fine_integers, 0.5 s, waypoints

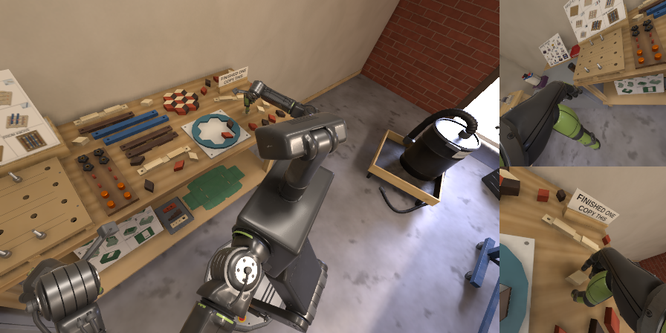R 476 -601 63, 0 0 -100, 64 -77 0, 28, tips 15 17 124, 15 77 125, 6 43 74, -10 40 66, -21 40 59. L 331 427 284, 1 1 -100, -97 -26 -1, 96, tips 15 12 123, 21 -106 124, 4 -106 125, -13 -107 122, -28 -104 102. Base. Camera 11 356 889, 22 -58 -79, -85 -51 14
47645,-60146,6275,29520,10635,-53,2847,1498,1651,12439,1468,7679,12503,645,4317,7426,-973,3998,6590,-2097,3954,5910,33142,42687,28447,-24817,19119,-37,9600,1506,1197,12309,2111,-10564,12424,398,-10617,12530,-1256,-10691,12154,-2815,-10436,10223,0,0,0

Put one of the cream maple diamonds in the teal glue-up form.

47990,-62632,5396,29532,10445,-67,2819,1505,1601,12437,1465,7659,12501,646,4308,7369,-979,3992,6577,-2151,3954,5845,33171,42684,28431,-24814,19115,-32,9600,1504,1197,12309,2112,-10564,12424,398,-10617,12530,-1257,-10691,12154,-2816,-10435,10223,-1,0,0
